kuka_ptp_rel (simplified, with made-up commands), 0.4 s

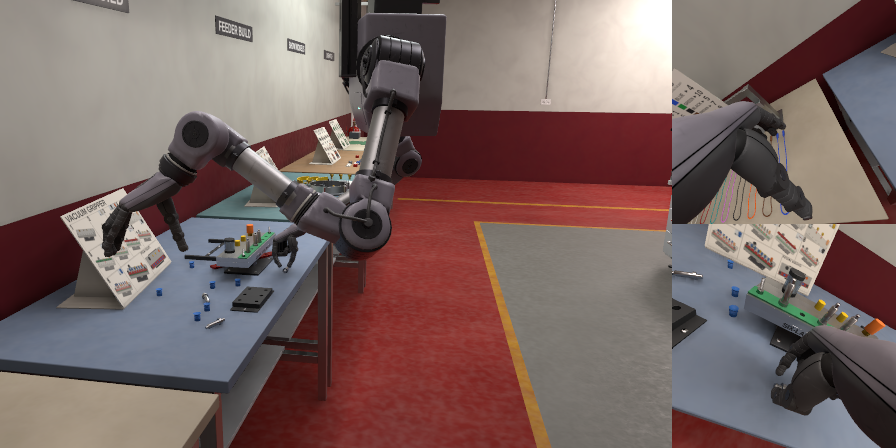R joints -37 28 99 8 -27 42, 259 -425 37, 2 17 -99, 93 -36 -4, 7, tips 15 30 124, 22 61 124, 5 44 72, -11 40 64, -27 38 57. L joints 10 30 120 26 -90 14, 498 375 336, 0 0 -100, -100 0 0, 96, tips 15 12 123, 26 -105 124, 5 -106 125, -16 -106 122, -40 -102 103. Torso joints 689. Base. Camera 260 1352 615, -9 -97 -24, -100 9 1

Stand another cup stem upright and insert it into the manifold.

R: PTP_REL {A1 -0.52, A2 9.34, A3 -1.70, A4 33.50, A5 4.80, A6 -20.52}
R: GRIP(12.4)
R: SET_thumb({thumb_x 0.0, thumb_y 3.0, thumb_z 0.9})
R: SET_index({index_x -0.3, index_y -1.0, index_z 0.5})
R: SET_middle({middle_x 0.0, middle_y 1.0, middle_z 0.0})
R: SET_ring({ring_x 0.0, ring_y 0.0, ring_z 1.5})
R: SET_little({little_x 0.0, little_y 1.0, little_z 0.4})
L: PTP_REL {A1 -0.01, A2 0.08, A3 0.00, A4 0.06, A5 0.02, A6 0.03}
